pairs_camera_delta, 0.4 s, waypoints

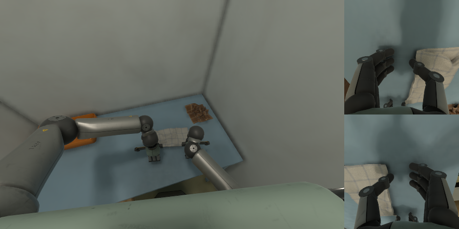R 107 227 782, -3 59 81, 11 81 -58, 34, tips 0 -27 145, 23 25 147, 0 25 147, -23 25 147. L -105 241 771, 0 57 82, -10 -82 57, 33, tips 0 26 145, 23 -25 147, 0 -25 146, -23 -25 147. Base. Head -6 53. Camera 1589, 0 -60 -80

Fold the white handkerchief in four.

R: position x=+1 y=-8 z=-14 rotation rx=+0.0 ry=-0.1 rz=+0.0 grip=+2 thumb thumb_x=+0 thumb_y=+0 thumb_z=+0 index index_x=+0 index_y=+0 index_z=+0 middle middle_x=+0 middle_y=+0 middle_z=+0 ring ring_x=+0 ring_y=+1 ring_z=+0 | L: position x=+1 y=-8 z=-15 rotation rx=-0.3 ry=+0.0 rz=+0.0 grip=+3 thumb thumb_x=+0 thumb_y=+2 thumb_z=+0 index index_x=+0 index_y=-1 index_z=+0 middle middle_x=+0 middle_y=-1 middle_z=+0 ring ring_x=+0 ring_y=-1 ring_z=+0 | base forward=+0 left=+0 turn_left=+0.0
